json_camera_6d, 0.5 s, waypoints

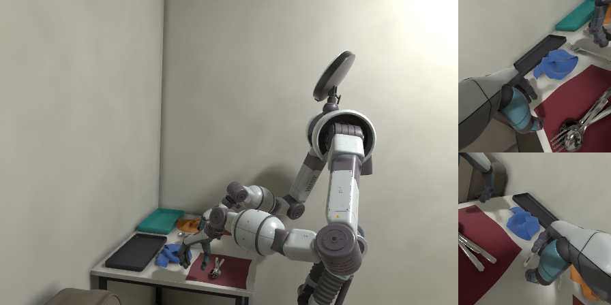R -87 411 1527, -6 99 15, -99 -4 -10, 45, tips 22 24 153, 29 89 155, 6 90 154. L -139 458 1271, -6 99 14, 95 10 -29, 48, tips 21 -23 153, 29 -91 154, 6 -91 154. Base. Camera 704, 6 -99 -14
{"right": {"position": [-0.087, 0.411, 1.527], "rotation": [0.088, 0.155, -0.984, -0.995, -0.041, -0.096], "gripper": 0.045, "thumb": [0.022, 0.024, 0.153], "index": [0.029, 0.089, 0.155], "middle": [0.006, 0.090, 0.154]}, "left": {"position": [-0.139, 0.458, 1.271], "rotation": [0.301, -0.116, 0.947, 0.952, 0.100, -0.290], "gripper": 0.048, "thumb": [0.021, -0.023, 0.153], "index": [0.029, -0.091, 0.154], "middle": [0.006, -0.091, 0.154]}, "base": [0.000, 0.000, 0.000]}

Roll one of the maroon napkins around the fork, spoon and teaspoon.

{"right": {"position": [-0.108, 0.431, 1.471], "rotation": [0.072, 0.149, -0.986, -0.995, -0.052, -0.081], "gripper": 0.032, "thumb": [0.021, 0.031, 0.153], "index": [0.029, 0.083, 0.155], "middle": [0.006, 0.082, 0.154]}, "left": {"position": [-0.142, 0.462, 1.271], "rotation": [0.343, -0.113, 0.932, 0.937, 0.103, -0.332], "gripper": 0.034, "thumb": [0.022, -0.030, 0.153], "index": [0.029, -0.083, 0.154], "middle": [0.006, -0.083, 0.154]}, "base": [0.000, 0.000, 0.000]}
